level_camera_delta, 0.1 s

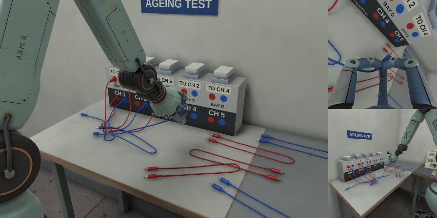R 43 397 787, 46 70 55, 88 -27 -39, 1, tips 0 -9 132, 5 3 130, -8 7 132. Base. Camera 546, -1 43 90, 100 3 0

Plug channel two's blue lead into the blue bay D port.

R516490522493484496499t500509494i493496495m510492491 B500500500
